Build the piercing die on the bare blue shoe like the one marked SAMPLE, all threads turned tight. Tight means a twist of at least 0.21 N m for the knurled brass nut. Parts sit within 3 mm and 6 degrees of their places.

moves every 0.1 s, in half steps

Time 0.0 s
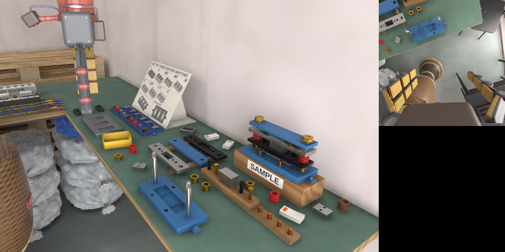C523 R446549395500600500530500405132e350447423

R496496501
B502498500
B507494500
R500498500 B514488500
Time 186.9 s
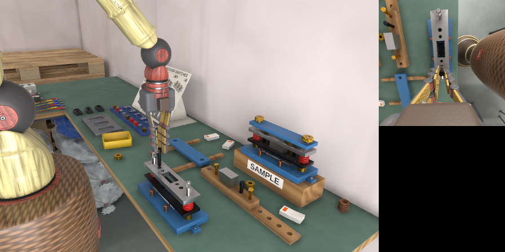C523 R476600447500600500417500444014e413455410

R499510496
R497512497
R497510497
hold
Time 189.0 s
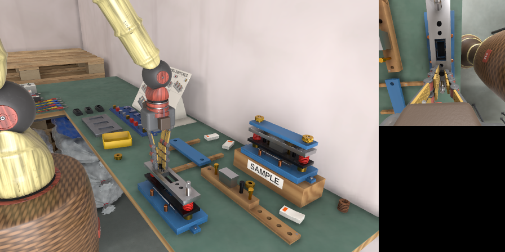C523 R476614446500600500417500445016e422460416

R497496497
hold
R497496497
hold
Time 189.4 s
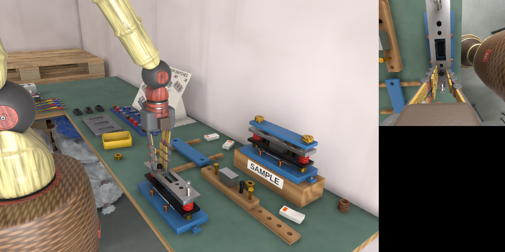C523 R476614446500600500417500445024e422460416

hold
R503476497
R509454495500500500509
R536434494
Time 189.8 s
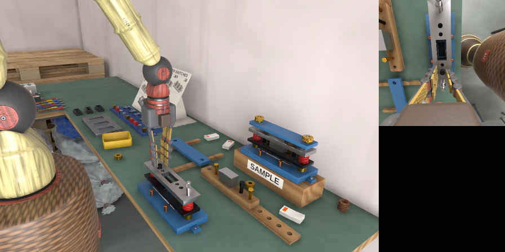C523 R477610446500600500417500445024e420458414

R563434488
R596450487
R613476486
R618498484
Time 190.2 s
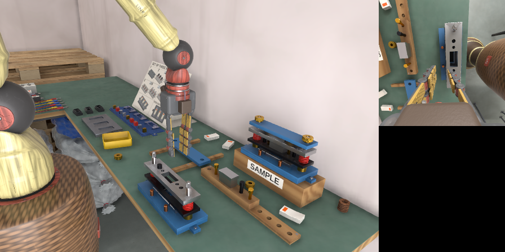C523 R494601445500600501417500445033e426458414

R618506484
R614514483
R614518483
R614526483
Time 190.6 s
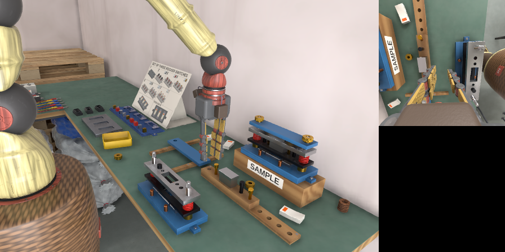C523 R518603442499600500417499445033e443465416

R612532484
R598540486
R578544488
R545544491
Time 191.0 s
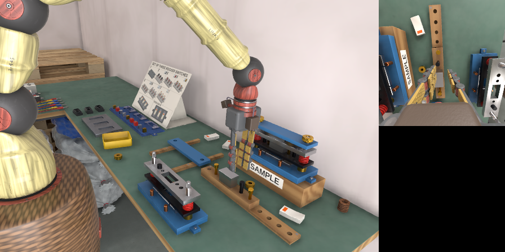C523 R538611440499600500417499445033e460475418

R519534494
R501518498
hold
hold
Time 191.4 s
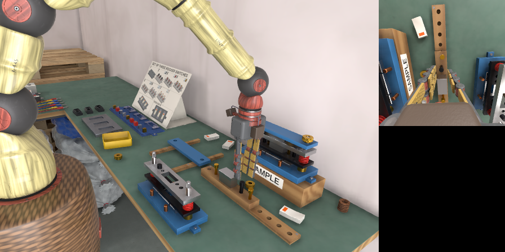C523 R541616439500600500417500445033e463478418

hold
hold
hold
hold
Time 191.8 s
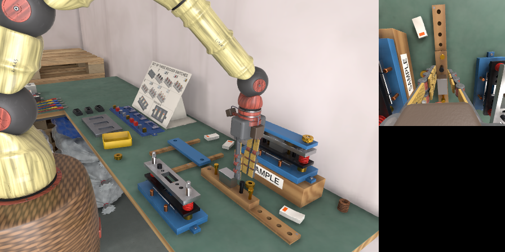C523 R541616439500600500417500445033e463478418

hold
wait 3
R498514501
R498530501
R498540501
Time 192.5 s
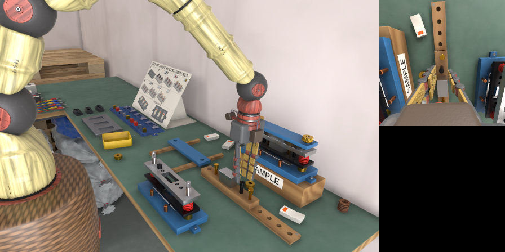C523 R541621440500600500417500445033e465480419

R499530498
R499516498
hold
hold
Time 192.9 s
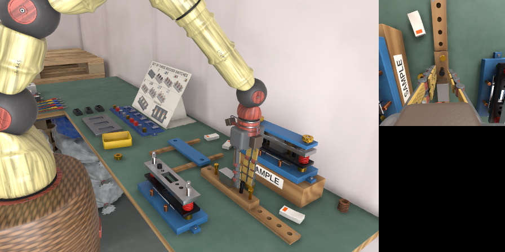C523 R541624440500600500417500445033e466482419

R498496499500500500467
hold
hold
hold
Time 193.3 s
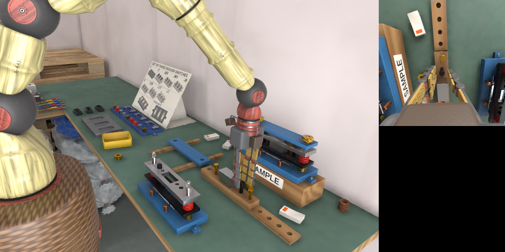C523 R541624440500600500417500445033e467482419

hold
hold
hold
hold
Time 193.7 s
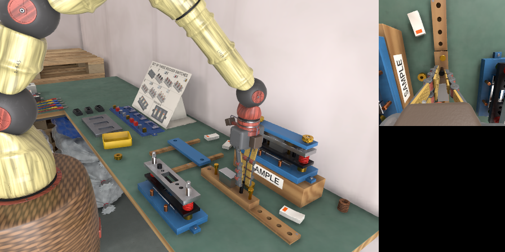C523 R541624440500600500417500445015e467482419

hold
hold
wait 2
R497476497
R497454497
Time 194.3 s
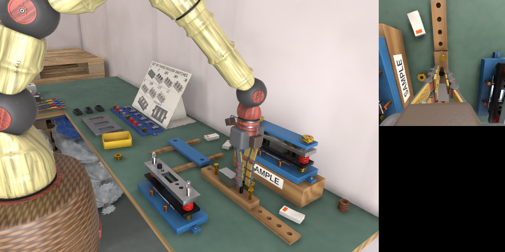C523 R541624440500600500417500445014e466482419

R497420497
R488402495
R471392486
R448400478500500500500
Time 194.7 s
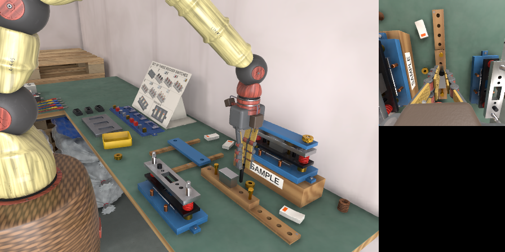C523 R539606439500600500417501445014e457472417

R426418467
R412434461
R404446457
R402448456
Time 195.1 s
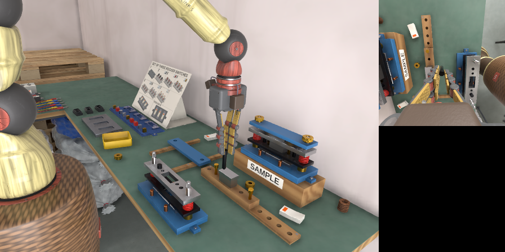C523 R522592432501600501417502445014e438461411

R400456456
R398466457
R402490458
R414516463
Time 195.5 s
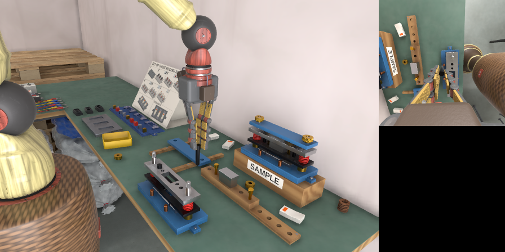C523 R502585424502600501417502445014e419454405

R440546472
R466562483
R485558492
R495540497
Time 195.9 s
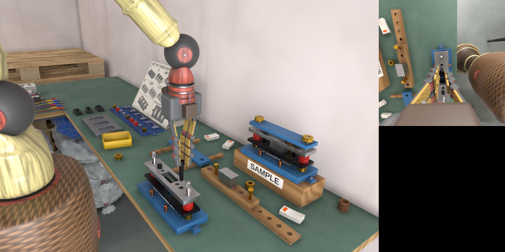C523 R494596420500600500417500445014e419455405

R495518497
hold
hold
hold
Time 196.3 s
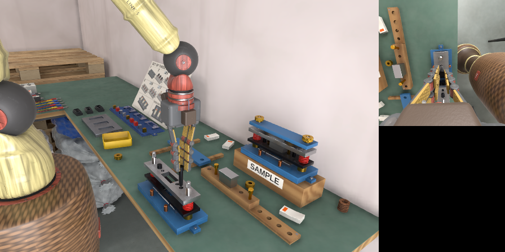C523 R493599420500600500417501445014e420456405

hold
hold
hold
hold
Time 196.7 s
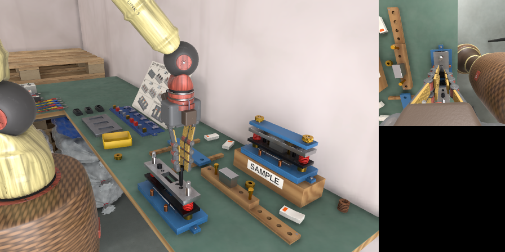C523 R494599420500600500417500445014e420456405

R498496499
hold
hold
R500500500
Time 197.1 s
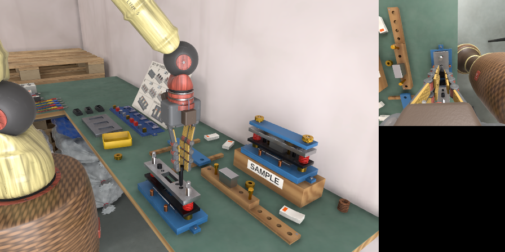C523 R494599420500600500417500445014e420456405

R498504501
R498508501
R498512499
R499512498
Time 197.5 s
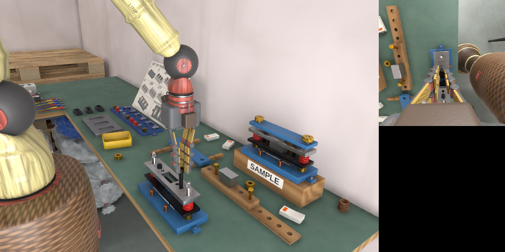C523 R494601420500600500417500445014e421457406

R499510496
hold
R498500499
hold
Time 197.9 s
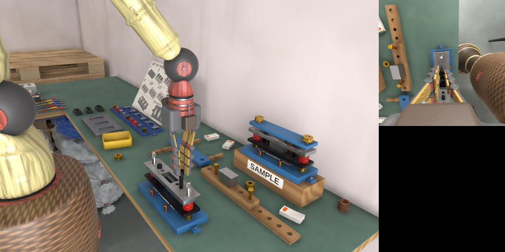C523 R494603420500600500417500445014e423457406

hold
R498500499
R497506497
R499518496
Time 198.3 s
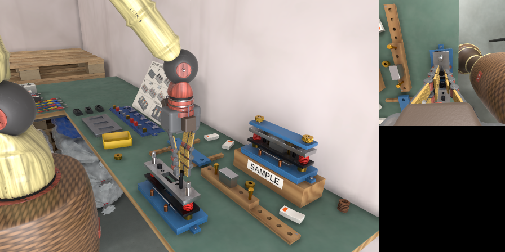C523 R494604420500600500417500445014e423457406

R499528498
R499538498
R499542498
R498536499
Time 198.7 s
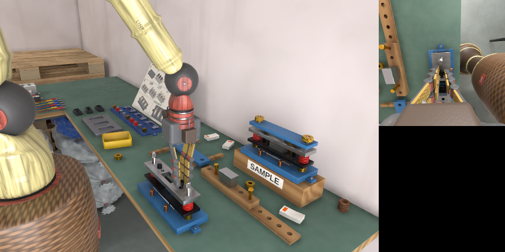C523 R494612420500600500417500445014e429460407

R498520499
R498506499
R498502499
hold
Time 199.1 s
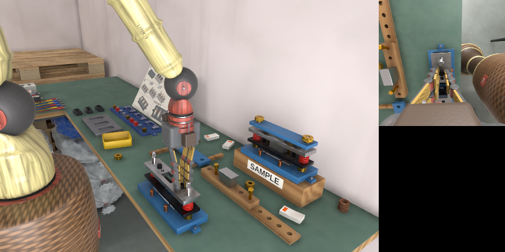C523 R494614420500600500417500445014e431461407

hold
R498500499500500500510
R498498499
hold
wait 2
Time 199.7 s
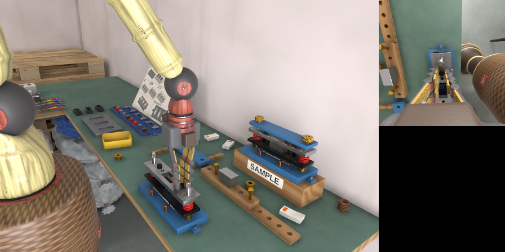C523 R494614420500600500417500445018e431461407

hold
hold
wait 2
R500480500
R503460503500500500509
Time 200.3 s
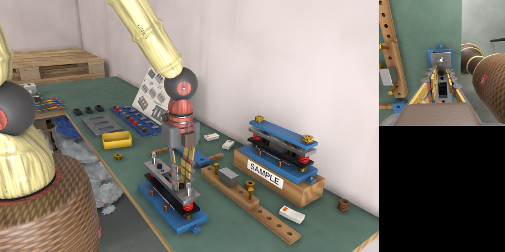C523 R494613420500600500417500445024e430461407

R512442519
R524438539
R541452563
R555474580
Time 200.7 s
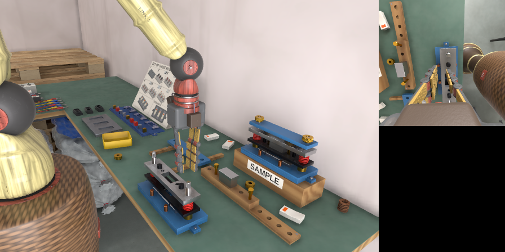C523 R498602428501600500417501444028e427458409

R559496589
R559508589
R557514588
R554518586
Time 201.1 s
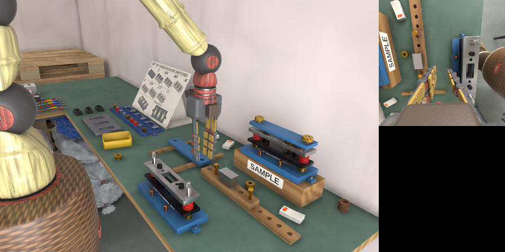C523 R511604446500600499417499444033e439463418

R554522584
R552530579
R544538566
R535542550
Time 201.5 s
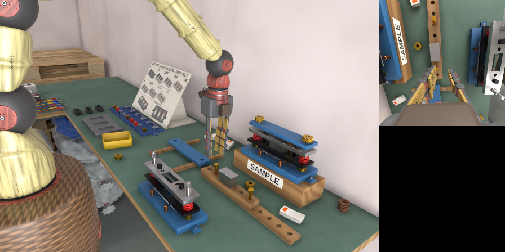C523 R521610463499600499417499445033e450471428

R518538526
R507528508
R499514498
R499502496
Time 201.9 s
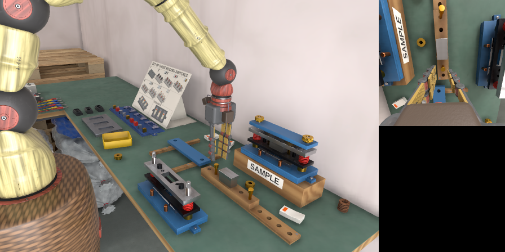C523 R524616467500600499417500444033e454476431

hold
hold
hold
hold
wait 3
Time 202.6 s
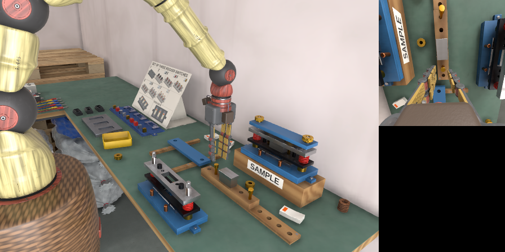C523 R524617467500600500417500444033e454476431

hold
R494514495
R491530492
R491538492
R497530497
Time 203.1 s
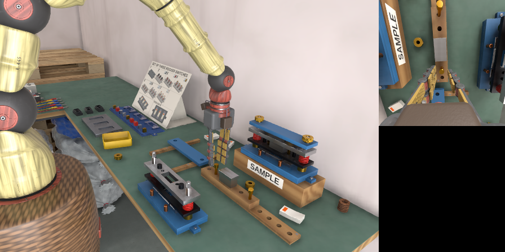C523 R523622466500600500417500444033e456478431

R498516499
hold
hold
R499496496502498499467
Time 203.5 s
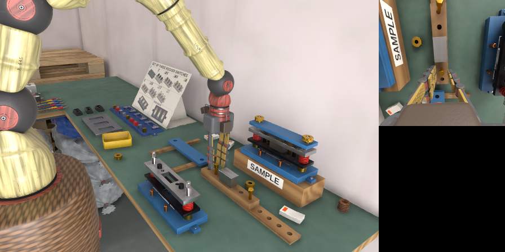C523 R523624466500600500417500445033e457479432

hold
R499498498500500500500
hold
hold
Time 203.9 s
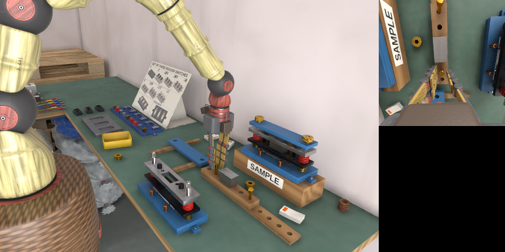C523 R523624466500600500417500444023e457479432

hold
hold
R499496496
hold
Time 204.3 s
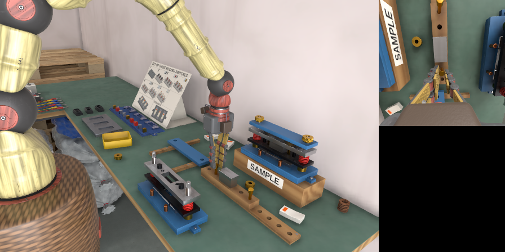C523 R523624466500600500417500444014e457479432

hold
hold
R498476499
R497450497
R497416497
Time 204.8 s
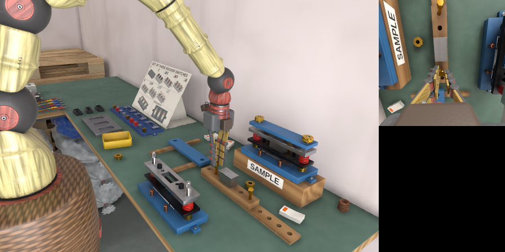C523 R523620466501600500417500444014e455477431

R492398494
R477394486500504500500
R452406472501506502500
R426432459501510502500
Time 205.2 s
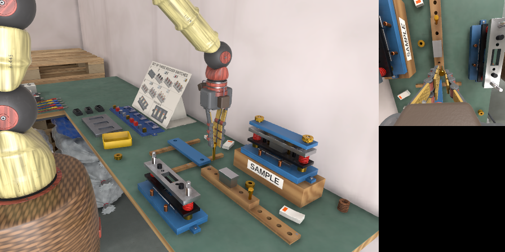C523 R518601464501600501416501446014e444466425

R406454448501512502500
R396472443499514502500
R396476443499514502500
R396482443499514502500
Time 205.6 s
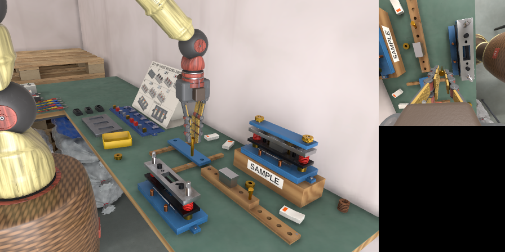C523 R499594453501600501411501454014e426458416

R398490444499514502500
R410506449499512502500
R428520459499510502500
R457530473
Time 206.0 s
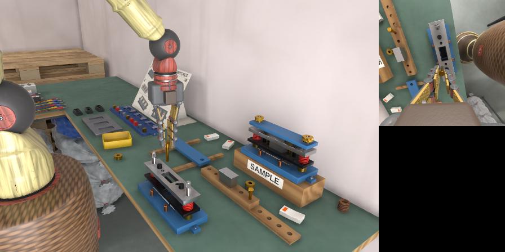C523 R481595444501600500408501461014e412454409

R480530487
R496518495500502500500
R498506499
hold
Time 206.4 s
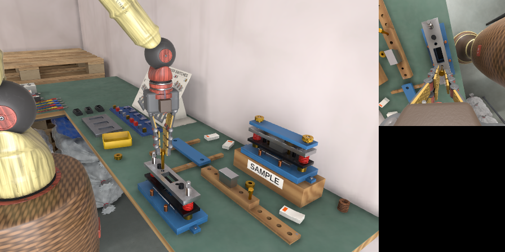C523 R479599442500600500407500463014e413455409

hold
R499496496
hold
R498500499
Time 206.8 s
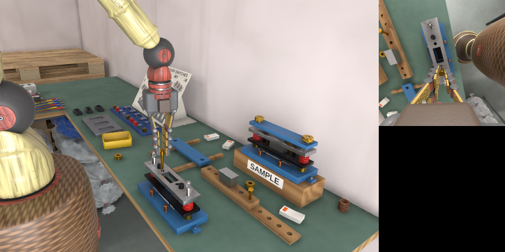C523 R479599442500600500407500463014e413455409

R495504497
R495508497
R499510496
R499512498
